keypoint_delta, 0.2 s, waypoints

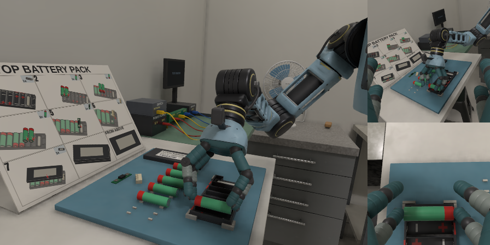R 57 212 391, -23 80 -55, -92 0 39, 56, tips 19 -36 131, 19 36 131, -19 38 131, -19 -39 131. L 171 -13 149, -29 7 95, 93 26 26, 112, tips 19 66 131, 19 -66 131, -19 -66 131, -19 66 131. Base. Camera 276, 1 22 98, 100 -4 0

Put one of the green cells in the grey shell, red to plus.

R500502500504499499496499502t500500500i500500500m500491499r500509499 L500500500500500500500500500
